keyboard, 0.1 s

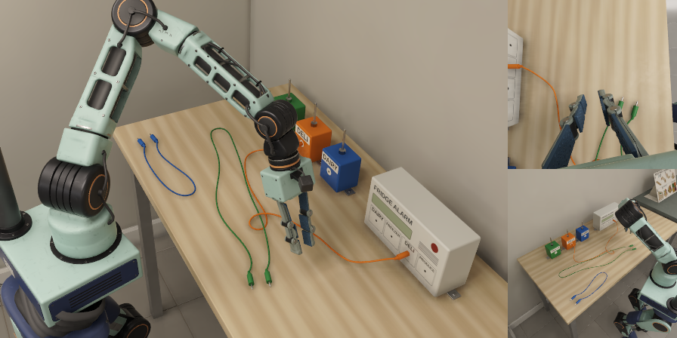R 117 939 935, 23 94 -25, -75 0 -66, 27. Base. Camera 1052, 1 62 78, 100 -2 0

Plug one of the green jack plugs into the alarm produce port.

> a11 f2 e4
